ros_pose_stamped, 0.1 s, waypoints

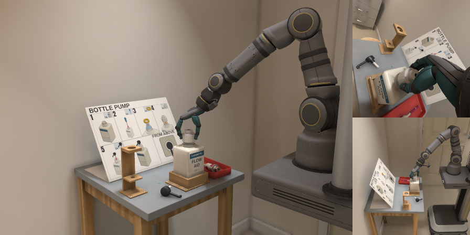R 458 149 977, 0 0 -100, 87 49 0, 39, tips 14 15 104, 19 65 105, 3 67 105. Base. Camera -284 938 1263, 70 -69 -20, -70 -71 0
pose: {position: {x: 0.4584, y: 0.1488, z: 0.9775}, orientation: {x: -0.503, y: -0.864, z: 0.001, w: 0.001}}
gripper: {position: 0.0390}
thumb: {thumb_x: 0.0144, thumb_y: 0.0145, thumb_z: 0.1042}
index: {index_x: 0.0185, index_y: 0.0655, index_z: 0.1053}
middle: {middle_x: 0.0029, middle_y: 0.0667, middle_z: 0.1049}
base: {forward: 0.0000, left: 0.0000, turn_left: 0.000}

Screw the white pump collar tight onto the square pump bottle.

pose: {position: {x: 0.4612, y: 0.1488, z: 0.9775}, orientation: {x: -0.683, y: -0.730, z: 0.001, w: 0.001}}
gripper: {position: 0.0239}
thumb: {thumb_x: 0.0155, thumb_y: 0.0382, thumb_z: 0.0976}
index: {index_x: 0.0173, index_y: 0.0498, index_z: 0.1015}
middle: {middle_x: 0.0034, middle_y: 0.0574, middle_z: 0.1030}
base: {forward: 0.0000, left: -0.0006, turn_left: 0.000}
